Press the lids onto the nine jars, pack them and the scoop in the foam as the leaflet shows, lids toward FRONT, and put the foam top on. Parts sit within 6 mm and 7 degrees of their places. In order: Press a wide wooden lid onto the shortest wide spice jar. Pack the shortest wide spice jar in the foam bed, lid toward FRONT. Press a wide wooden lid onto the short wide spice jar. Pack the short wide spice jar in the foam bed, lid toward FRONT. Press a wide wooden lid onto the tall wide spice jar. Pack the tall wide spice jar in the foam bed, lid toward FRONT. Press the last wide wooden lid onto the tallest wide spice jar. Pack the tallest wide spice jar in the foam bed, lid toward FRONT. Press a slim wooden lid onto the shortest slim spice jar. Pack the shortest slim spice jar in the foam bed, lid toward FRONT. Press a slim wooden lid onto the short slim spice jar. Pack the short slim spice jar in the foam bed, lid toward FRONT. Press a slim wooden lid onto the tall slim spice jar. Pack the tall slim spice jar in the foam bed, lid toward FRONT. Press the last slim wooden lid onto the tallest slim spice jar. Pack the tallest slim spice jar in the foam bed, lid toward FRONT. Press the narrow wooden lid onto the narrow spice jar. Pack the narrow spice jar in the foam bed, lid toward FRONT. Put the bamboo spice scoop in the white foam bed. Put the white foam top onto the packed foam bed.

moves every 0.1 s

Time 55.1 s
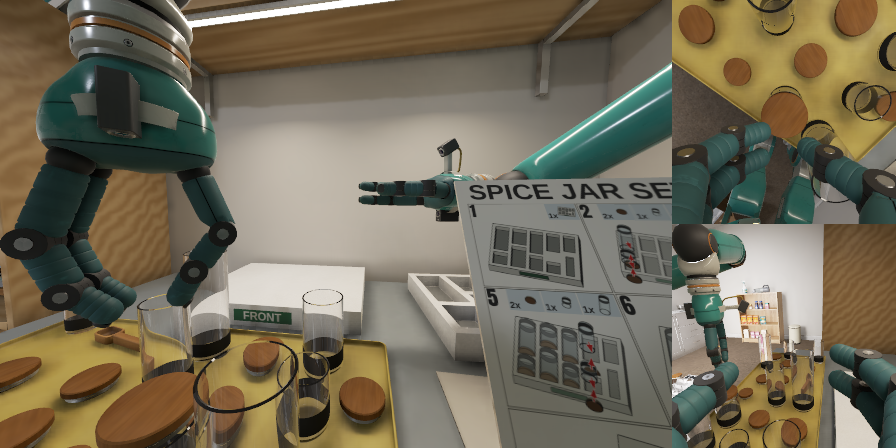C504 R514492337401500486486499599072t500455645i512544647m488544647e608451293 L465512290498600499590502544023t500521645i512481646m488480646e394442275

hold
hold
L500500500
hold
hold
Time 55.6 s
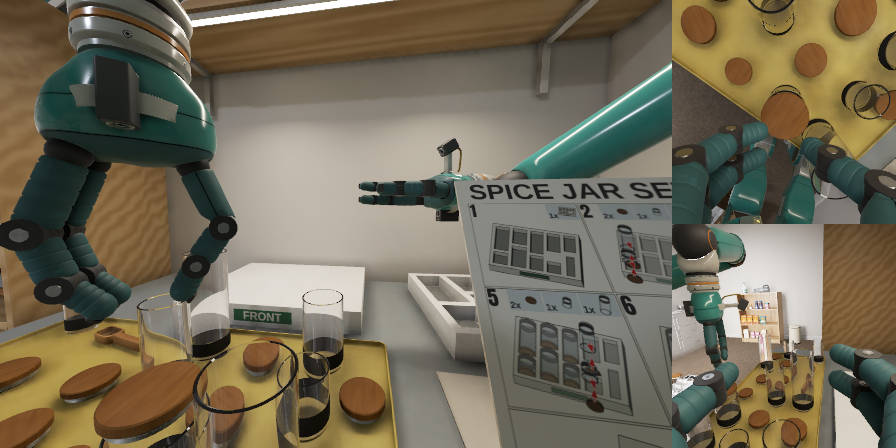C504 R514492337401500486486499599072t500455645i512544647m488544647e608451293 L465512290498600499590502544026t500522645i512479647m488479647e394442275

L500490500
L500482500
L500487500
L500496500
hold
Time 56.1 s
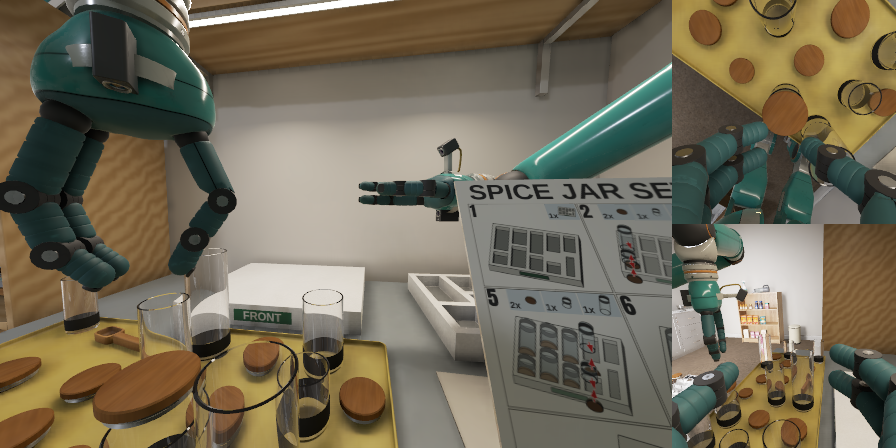C504 R514492337401500486486499599072t500455645i512544647m488544647e608451293 L465507290498600499590502544026t500522645i512479647m488479647e394440273

hold
L500500500
hold
hold
hold
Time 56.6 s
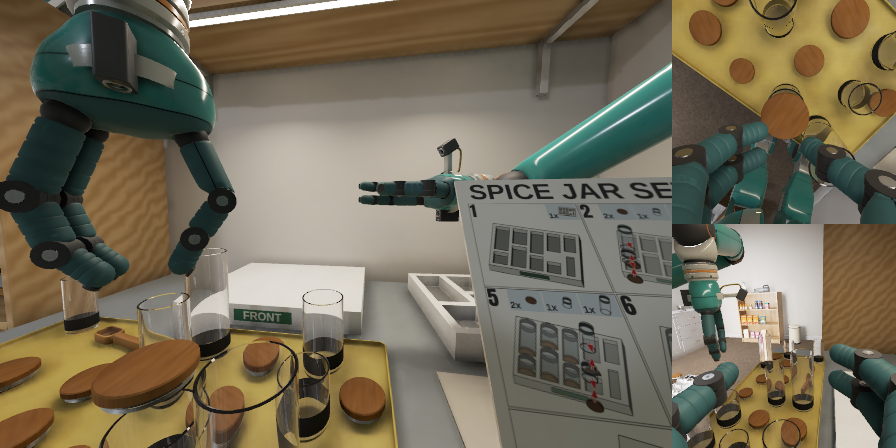C504 R514492337401500486486500599072t500455645i512544647m488544647e608451293 L465507290498600499590502544026t500522645i512479647m488479647e394440273

hold
hold
hold
hold
hold
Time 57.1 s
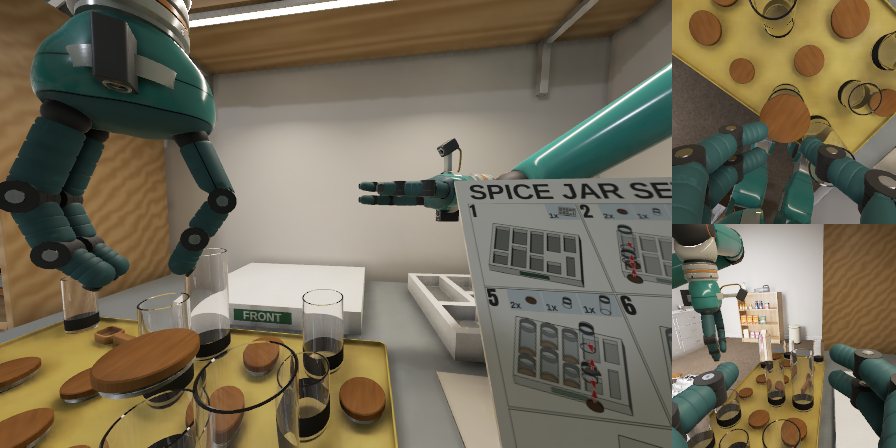C504 R514492337401500486486500599072t500455645i512544647m488544647e608451293 L465507290498600499590502544026t500522645i512479647m488479647e394440273

hold
hold
hold
Rt500499500i500501500m500501500 Lt500501500i500499500m500499500
Rt500491500i500509500m500510500 Lt500509500i500490500m500490500
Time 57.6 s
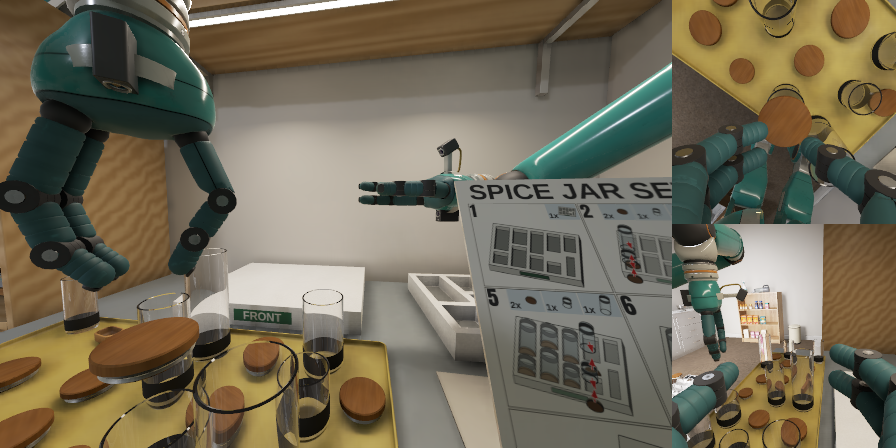C504 R514492337401500486486500599072t500455645i512544647m488544647e608451293 L465507290498600499590502544026t500522645i512479647m488479647e394440273

Rt500482500i500518500m500518500 Lt500518500i500482500m500482500
Rt500478500i500522500m500522500 Lt500519500i500481500m500481500
Ri500516499
Rt500491499
hold
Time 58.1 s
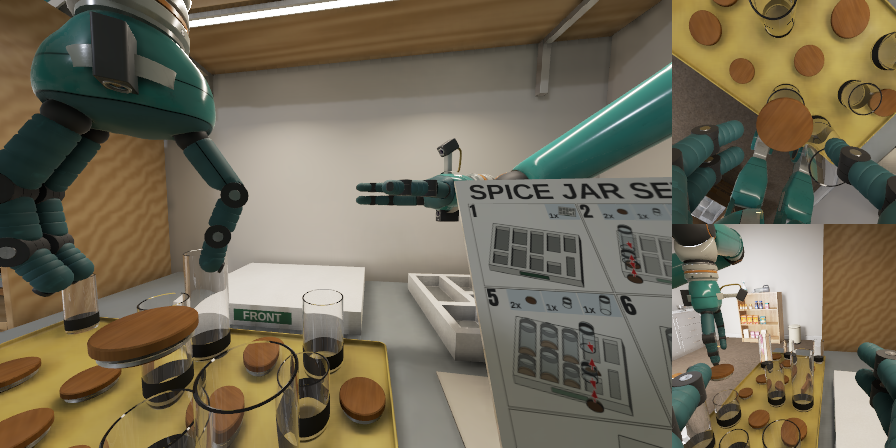C504 R514492337401500486486500599118t500432646i512567647m488567647e608451293 L465507290498600499590502544065t500542645i512460647m488459647e394440273

Rt500499500
Li500499500
hold
hold
hold
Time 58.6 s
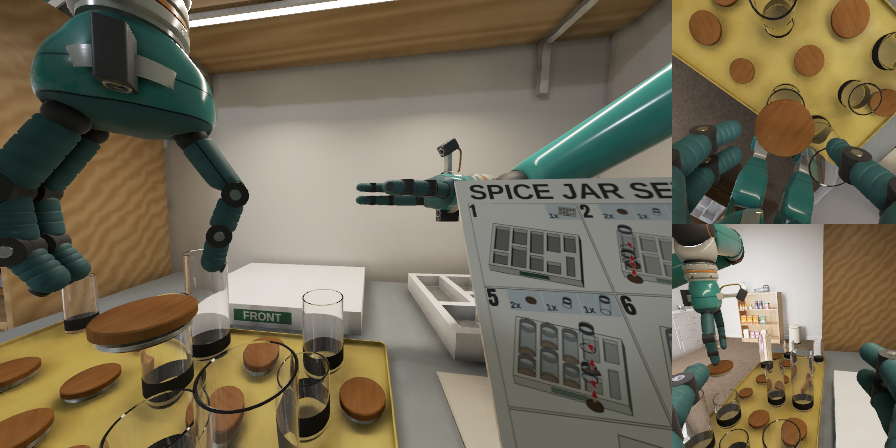C504 R514492337401500486486500599120t500430645i512568646m488567647e608451293 L465507290498600499590502544067t500543645i512458647m488459647e394440273

hold
hold
hold
hold
hold
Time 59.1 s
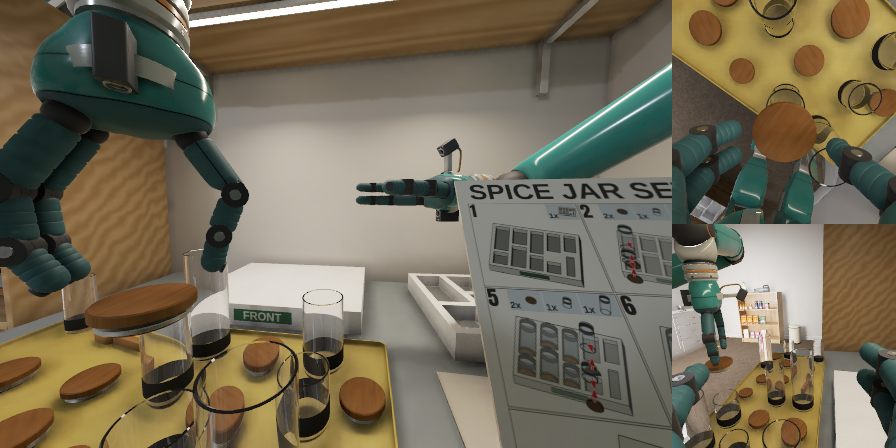C504 R514492337401500486486500599120t500431645i512568646m488567647e608451293 L465507290498600499590502544067t500543645i512458647m488459647e394440273

hold
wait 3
L501504501
L501507501500500499500
L501509501
L500510501
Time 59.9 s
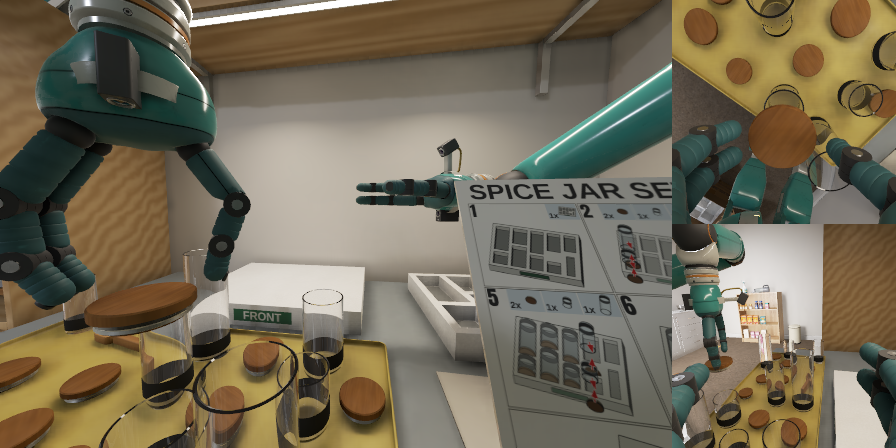C504 R514492337401500486486500599120t500431645i512568646m488567647e608451293 L465509290499600499590502544067t500543645i512458647m488459647e394441274

L500510500
L500508500
L500505500
hold
hold
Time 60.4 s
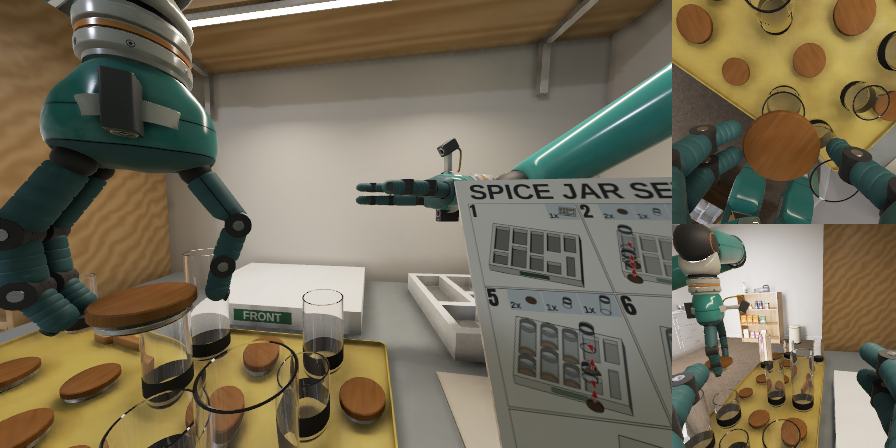C504 R514492337401500486486499599120t500431645i512568646m488567647e608451293 L465513290499600499590502544067t500543645i512458647m488459647e394443275

hold
Lt500491500i500508500m500508500
L500501499t500488500i500512500m500512500
Lt500488500i500512500m500512500
L500500500t500497499i500502499m500503499
Lt500481495i500512497m500513497
L500498500t500466488i500524493m500525493
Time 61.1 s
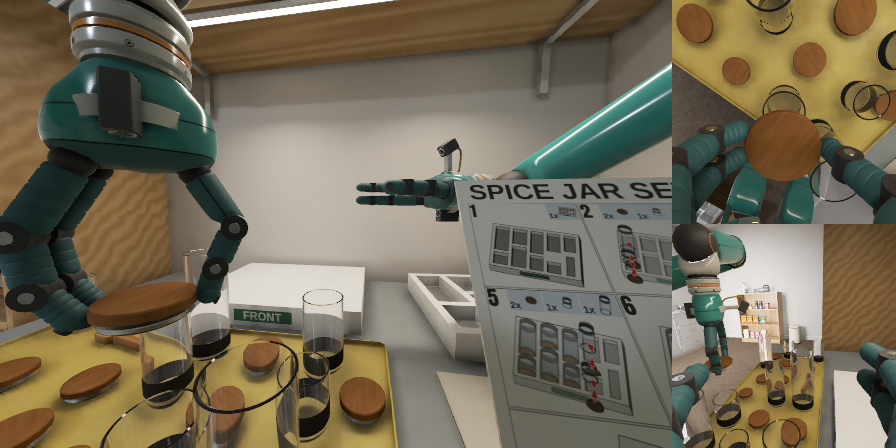C504 R514492337401500486486500599120t500431645i512568646m488567647e608451293 L465513290499600499590502544054t500536645i512465647m488465647e394443275

L500487500t500460484i500530491m500531491
L502474503t500462484
L512465515t500460483i500533490m500534489e514482502
L523462528
L529460535
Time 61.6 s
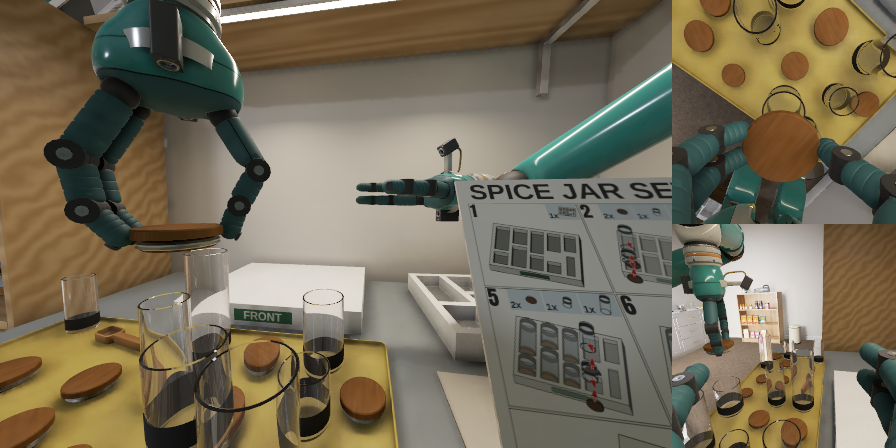C504 R514492337401500486486499599120t500431645i512568646m488567647e609451293 L470499297499600499590502544051t500533645i512466646m488465646e400437276

L530460536
L530460536
L530461536501500500500
L530460537
L530461537
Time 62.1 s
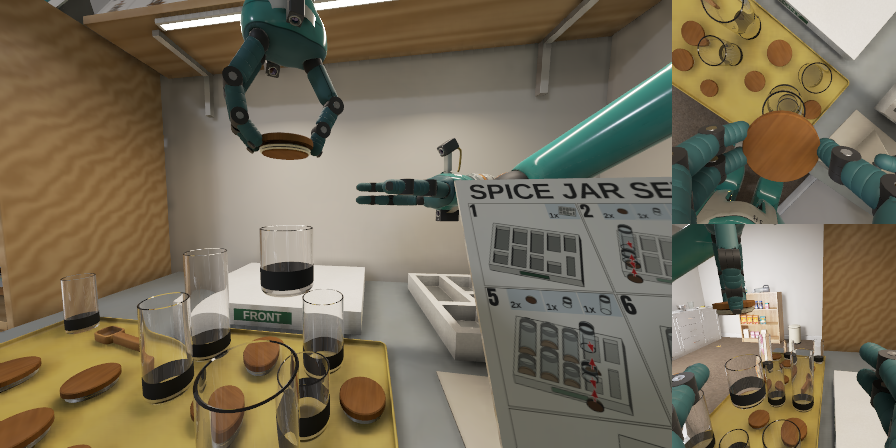C504 R514492337401500486486500599120t500431645i512568646m488567647e608451293 L487477317499600499590502544051t500533645i512466646m488465646e422430284

L528463535
L525466532
L521471527
L516478521
L509487513
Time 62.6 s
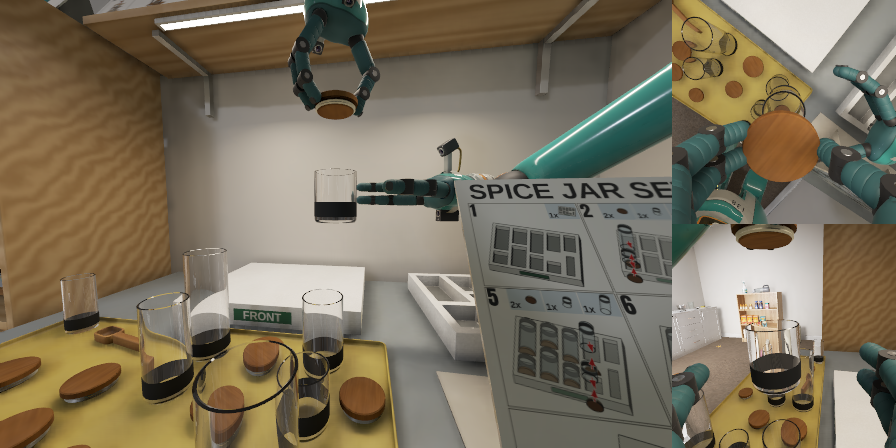C504 R514492337401500486486500599120t500431645i512568646m488567647e608451293 L499460332499600498590502544051t500533645i512466646m488465646e449427285

L503495505
hold
hold
hold
R488501498501500500500t500503500i500498500m500499500
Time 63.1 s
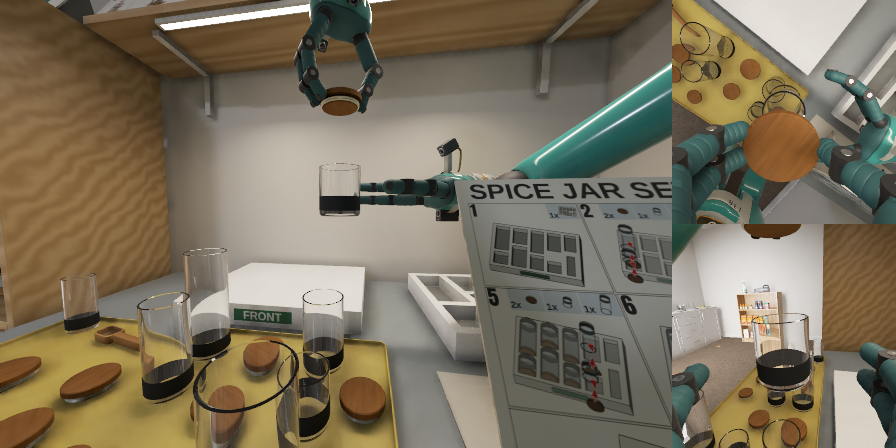C504 R514492337401500486486500599120t500431645i512568646m488567647e609451293 L500459334499600499590502544051t500533645i512466646m488465646e452426284

R475503496502500500500t500511500i500489500m500491499
R471502496t500512500i500488500m500489500
R475501496t500510500i500488500m500489500
R486500498t500506500i500488500m500489500
Rt500504500i500488500m500489500 L500499500
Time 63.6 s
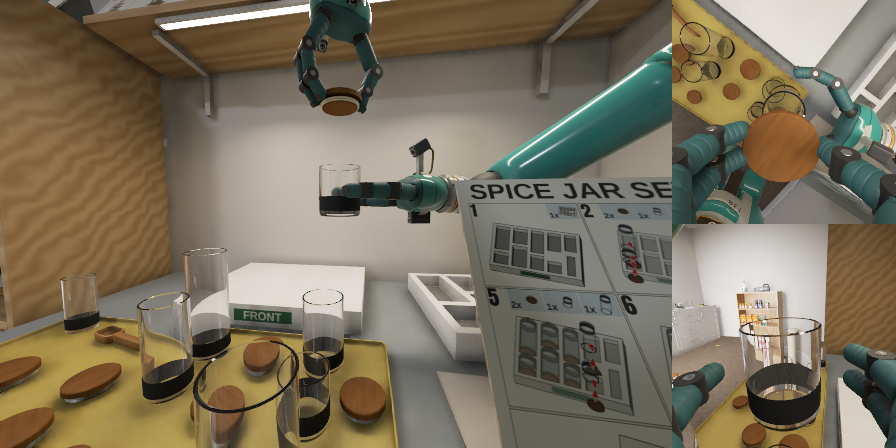C504 R502492335401500486486498599093t500444646i512553647m488554647e604452297 L500459334499600499590501544051t500533645i512466646m488465646e452426284

Rt500505500i500488500m500489500
Rt500506500i500488500m500489500
Rt500508500i500488500m500489500
Rt500509500i500488500m500488500
Rt500509500i500488500m500488500
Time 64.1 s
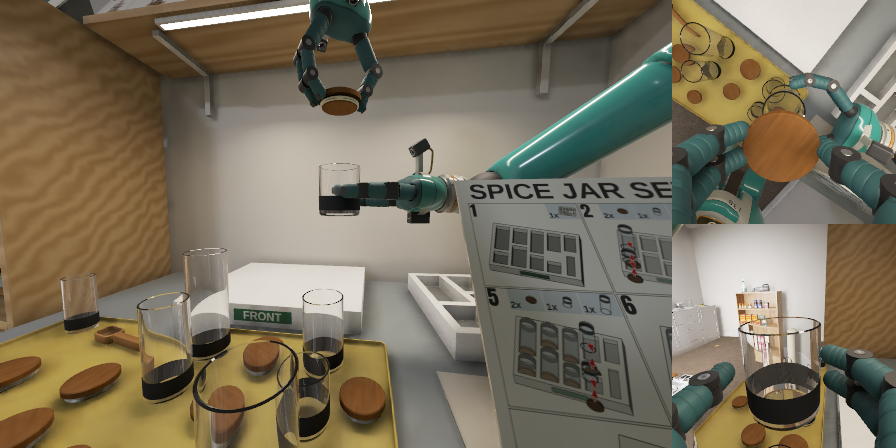C504 R502492335401500486486498599067t500453646i512535647m488538647e604452297 L500459334499600499590501544051t500533645i512466646m488465646e452426284

Rt500509500i500495500m500489500
Rt500510500i500499500m500494500
Rt500506499i500494499m500495499
Rt500521495i500481495m500484495
Rt500535489i500469490m500472490
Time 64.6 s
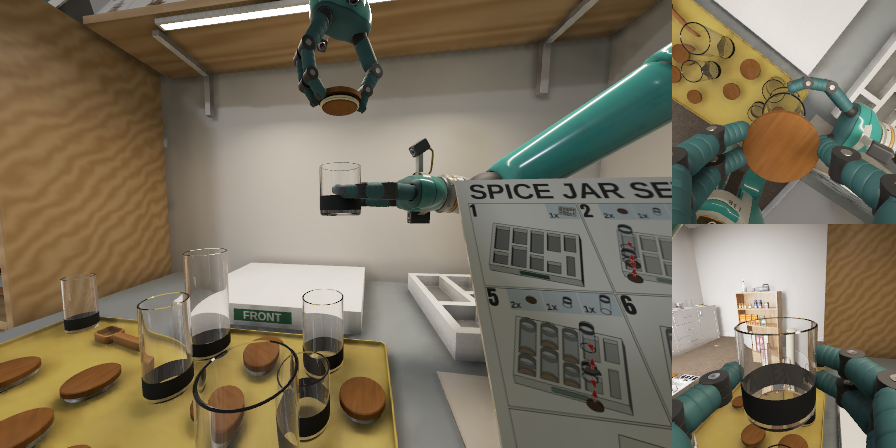C504 R502492335401500486486498599054t500459646i512531647m488530647e604452297 L500459334499600499590501544051t500533645i512466646m488465646e452426284

Rt500540486i500467488m500469489 L500499500
Rt500541485i500466487m500468488 L500493500
Rt500541485 L500487500
Ri500465487m500467488 L500482500
L499482499501501500500
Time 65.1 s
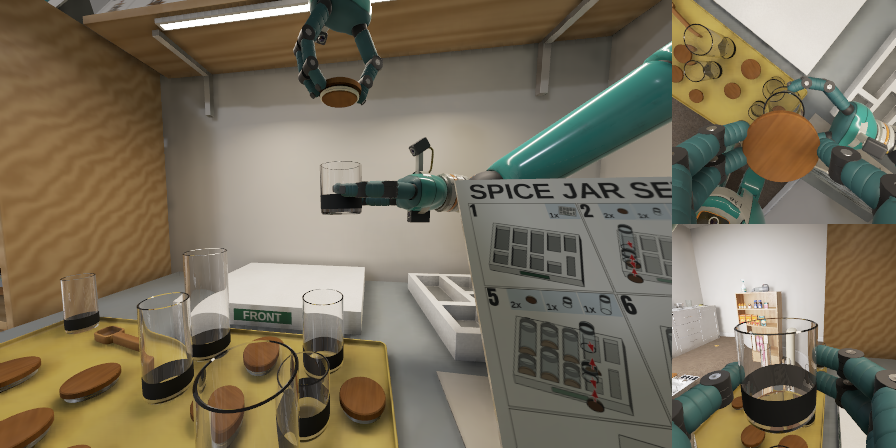C504 R502492335401500486486498599052t500461645i512530646m488530646e604452297 L500454334499600499590501544051t500533645i512466646m488465646e455425283

L496499495500505501500
L490514490500509501500
R499500500 L485526484500514500500
L481533479500519500500e449507505
R500499500500500501500 L479539476500522500500e449510502
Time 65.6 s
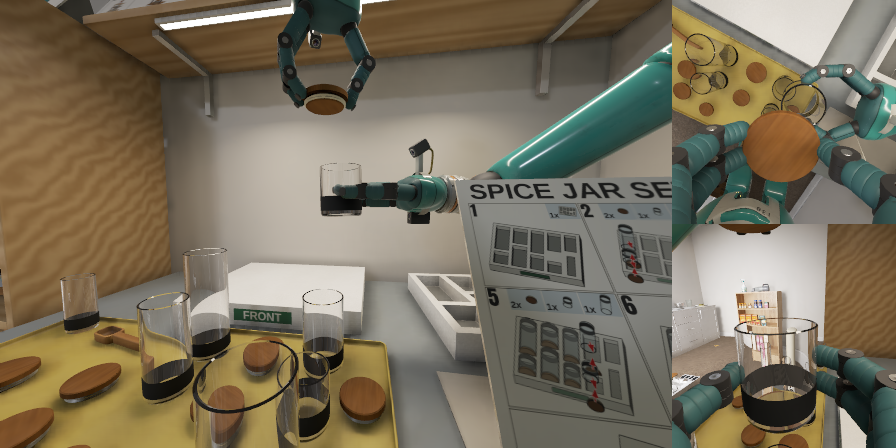C504 R502493335401500486486498599052t500461645i512530646m488530646e604452297 L494463327498600501597502524051t500533645i512466646m488465646e438426284

L477543473500524500500
R500500500 L476546472500525500500
L476547472500524501500
L476547472500524501500
L476547473500525500500
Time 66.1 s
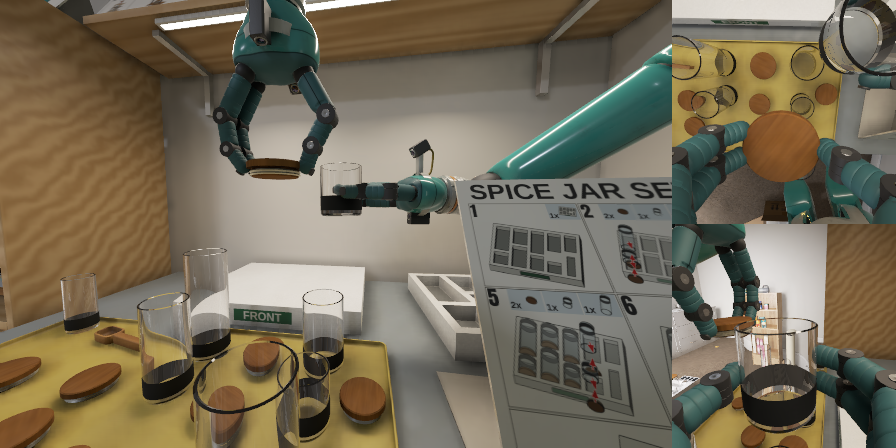C504 R502493335401500486486498599052t500461645i512530646m488530646e604452297 L481488312498600503598503479051t500533645i512466646m488465646e413437284

L476547473500525500500
L476547473500524500500e469524492
L477547473500524500500e471522490
L477547473500524500500e472522489
Re499499501 L479549477500521500500e476525490
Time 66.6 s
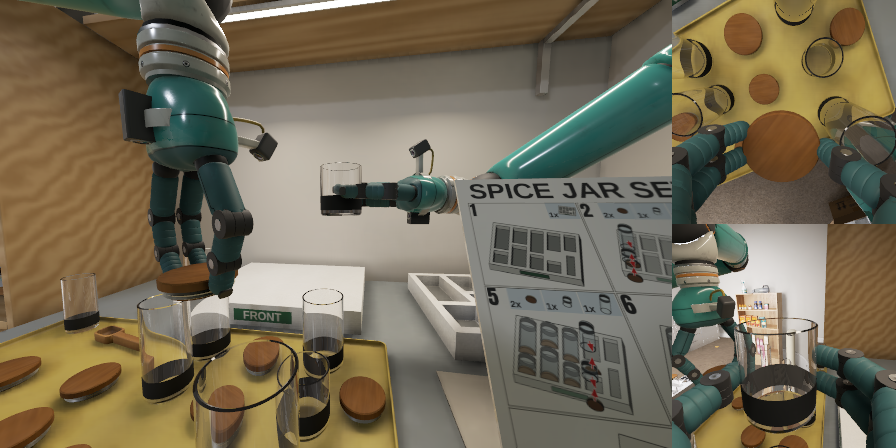C504 R502492335401500486486498599052t500461645i512530646m488530646e604452297 L468514297500600504577503437051t500533645i512466646m488465646e396450279

L483552482500516500500e484529494
L488554487500512500500e489529497
L492556491499508500500e496532501
L496545496500505500500
L498535498
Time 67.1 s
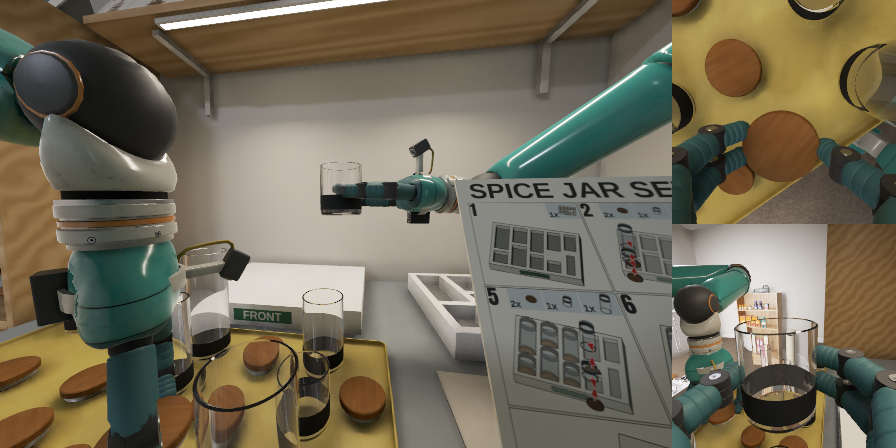C504 R502492335401500486486498599052t500461645i512530646m488530646e604452297 L462543291500600504562503422051t500533645i512466646m488465646e390466278

L500523499
L500516499
L500509500
hold
hold
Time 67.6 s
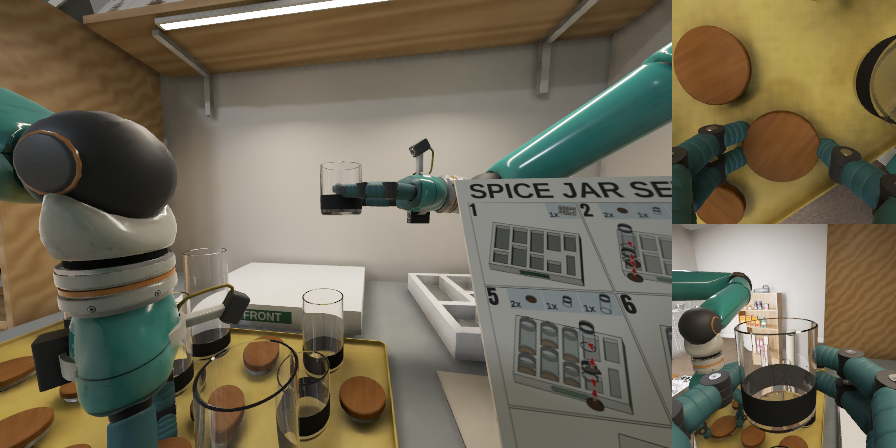C504 R502492335401500486486498599052t500461645i512530646m488530646e604452297 L462551290500600504562503421051t500534645i512466646m488465646e391471278

Lt500465486i500530491m500531490
Lt500483496i500514497m500515497
Lt500501500i500500501m500500501
L500500500t500502500i500498500m500498500
Lt500502500i500497500m500497500
Lt500503500i500496500m500496500
Lt500509500i500492500m500492500
Lm500494500
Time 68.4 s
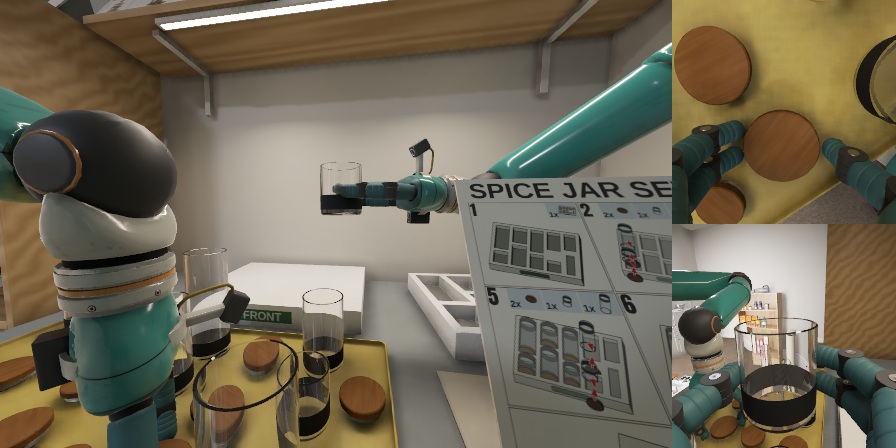C504 R502492335401500486486498599052t500461645i512530646m488530646e604452297 L462551290500600504562503421066t500541645i512459647m488458647e391471278

Li500496500
Lt500502501m500499500
hold
L500492500
L500480500
L496465502
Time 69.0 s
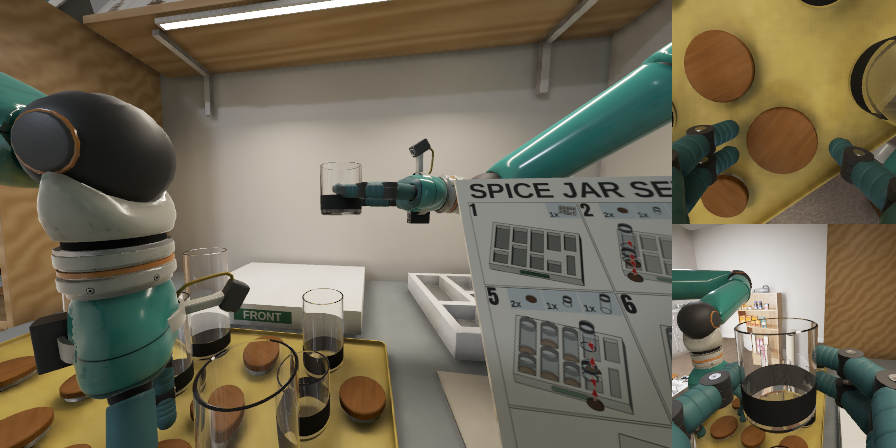C504 R502492335401500486486498599052t500461645i512530646m488530646e604452297 L462546290501600504562503422072t500545646i512456647m488456647e390469278

L491454504e491468489
L484449506e486465482
L478449509e483469477
L468460513500499501500e479478473
L457475518e478488469
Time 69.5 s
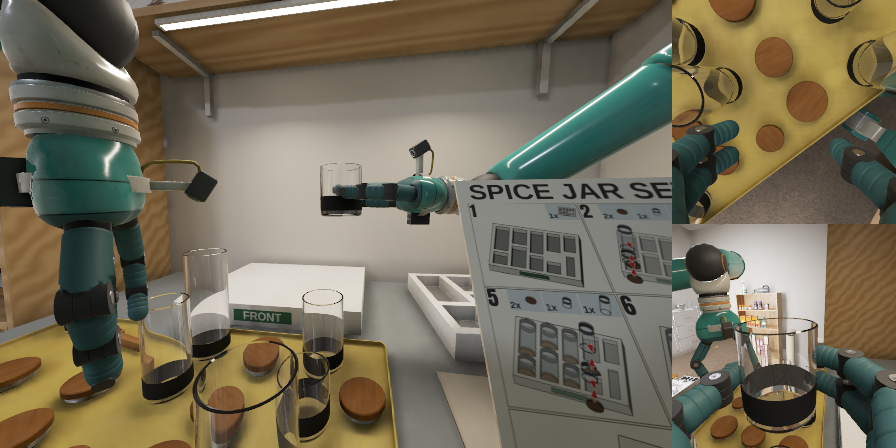C504 R502493335401499486486498599052t500461645i512530646m488530646e603452297 L451521295500600504562503422072t500545646i512456647m488456647e382453267

L450486522499499500500e477494467
L447492523499499500500
L447494522499499501500
L447495522
L447495523500499501500
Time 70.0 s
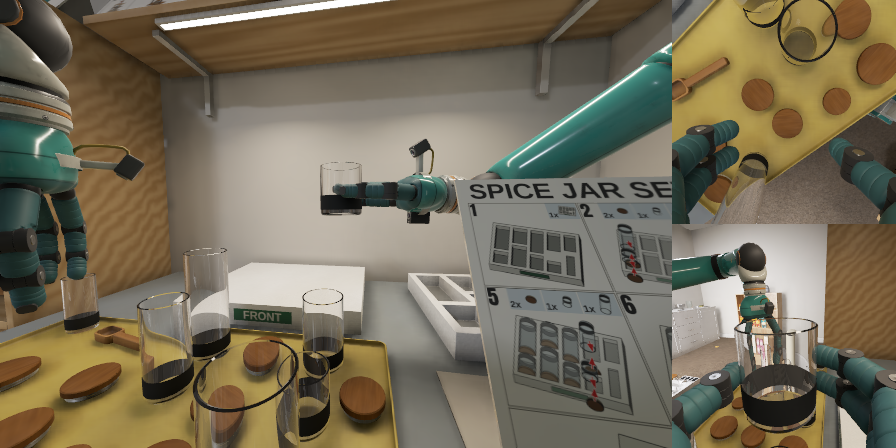C504 R502492335401500486486498599052t500461645i512530646m488530646e604452297 L423516307500600502564502423072t500545646i512456647m488456647e372452251

L447495523500498501500
L448495522
L450495521500499501500e498499495
L459495518e500498499
L471496513e501499502
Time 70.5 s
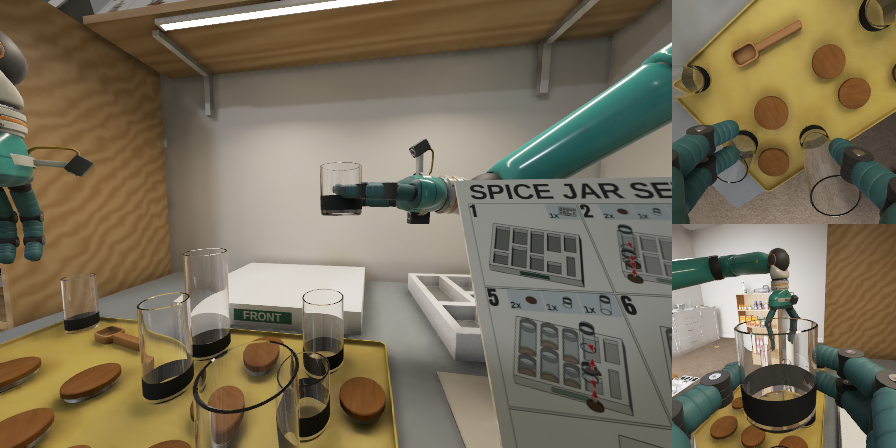C504 R502492335401500486486498599052t500461645i512530646m488530646e604452297 L395513318500600502566502425072t500545646i512456647m488456647e370452247

L483499507500500501500
hold
hold
hold
L499510498
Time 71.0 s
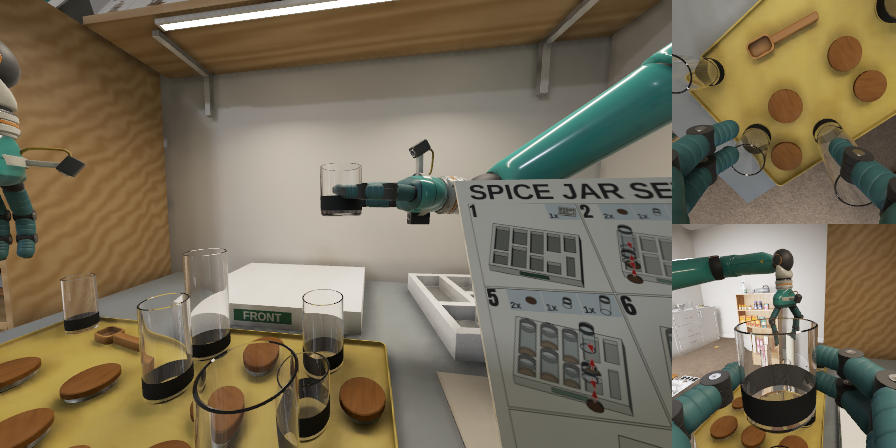C504 R502493335401500486486498599052t500461645i512530646m488530646e604452297 L391513319499600502566502424072t500545646i512456647m488456647e370452247

L498522496500499501500
L499537496
L500547498
L500551500
R500500500 L500550500
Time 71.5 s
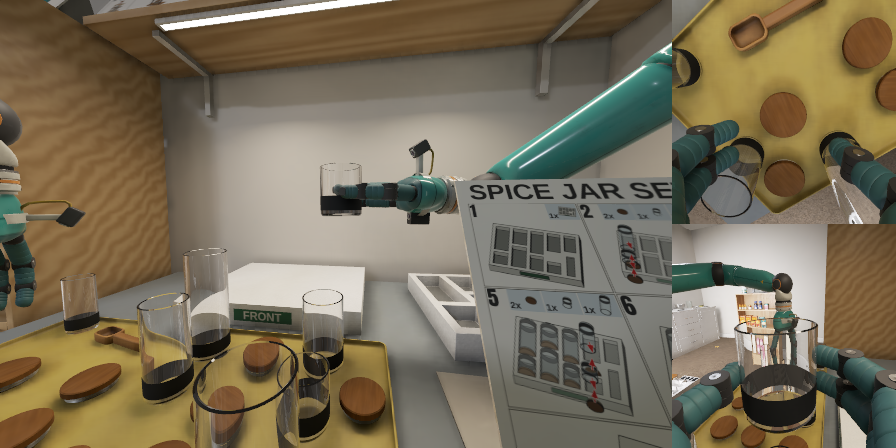C504 R502493335401500486486498599052t500461645i512530646m488530646e604452297 L390534318498600501566502425072t500545646i512456647m488456647e369459248

L500541500
L500530500e502507506
L500522500e502504505
L500516500e501505503
L499509500e500505501
